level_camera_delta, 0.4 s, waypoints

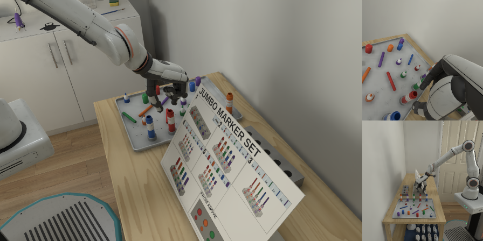R -79 573 781, 0 100 -1, 79 1 61, 19, tips 21 38 177, 22 95 178, 9 62 106, -14 57 94, -30 55 85. Base. Camera 715, -4 64 77, 100 6 0

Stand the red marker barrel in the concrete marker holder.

R506519511500500500501t500500500i500501500m500500500r500500500l500500500 B500500500
